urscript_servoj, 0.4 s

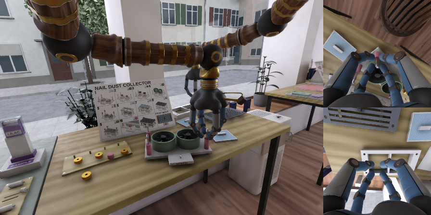R joints 51 72 -92 61 75 -79 -34, 789 -496 121, 0 0 -100, 68 73 0, 30, tips 0 -25 179, 25 0 178, 0 25 178, -25 0 179. L joints 1 64 -104 105 61 -84 88, 389 -193 89, 0 0 -100, -94 35 0, 26, tips 0 23 179, 23 0 179, 0 -23 179, -23 0 179. Torso joints 480. Base. Camera 8 219 378, 83 -47 -31, -51 -86 -6
servoj([0.8828, 1.2494, -1.6098, 1.0698, 1.3045, -1.3820, -0.5990]) # right
rq_move(216) # right
set_thumb([0.000, -0.025, 0.179]) # right
set_index([0.025, 0.000, 0.178]) # right
set_middle([0.000, 0.025, 0.178]) # right
set_ring([-0.025, 0.000, 0.179]) # right
servoj([0.0208, 1.1254, -1.8199, 1.8335, 1.0691, -1.4654, 1.5384]) # left
rq_move(221) # left
set_thumb([0.000, 0.023, 0.179]) # left
set_index([0.023, 0.000, 0.179]) # left
set_middle([0.000, -0.023, 0.179]) # left
set_ring([-0.023, 0.000, 0.179]) # left
set_torso([0.480])
set_base([0.000, 0.000, 0.0000])

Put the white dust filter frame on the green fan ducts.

servoj([0.7534, 1.2039, -1.6099, 0.9511, 1.2862, -1.3261, -0.5782]) # right
rq_move(215) # right
set_middle([0.000, 0.025, 0.179]) # right
set_ring([-0.025, 0.000, 0.178]) # right
servoj([0.1476, 1.1939, -1.7991, 1.9525, 1.1381, -1.5101, 1.5389]) # left
rq_move(206) # left
set_thumb([0.000, 0.030, 0.179]) # left
set_index([0.030, 0.000, 0.179]) # left
set_middle([0.000, -0.030, 0.179]) # left
set_ring([-0.030, 0.000, 0.179]) # left
set_base([0.000, 0.000, -0.0002])
